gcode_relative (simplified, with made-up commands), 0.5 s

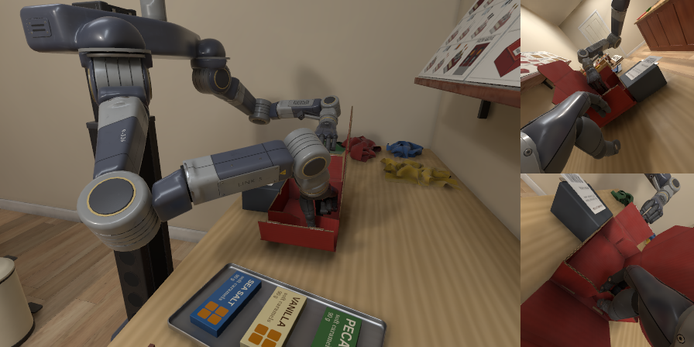R 480 -123 34, 16 -1 -99, -1 100 -1, 0, tips 20 37 125, 26 51 124, 5 46 122, -10 43 56, -22 42 51. L 448 205 93, -1 -36 -93, 3 93 -36, 54, tips 15 -13 124, 24 -81 125, 7 -81 126, -10 -40 66, -22 -39 60. Base. Camera 525 -714 378, -27 90 -34, 96 28 -1

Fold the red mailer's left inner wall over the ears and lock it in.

T1 G91 G1 X-1.1 Y-13.3 Z0.5 A0.1 B0.0 C-0.2 S0.0
T1 M100 (thumb) 0.3 -1.1 0.7
T1 M100 (middle) -0.1 -2.1 -2.3
T2 G91 G1 X0.0 Y0.0 Z0.0 A0.0 B0.0 C0.0 S53.9
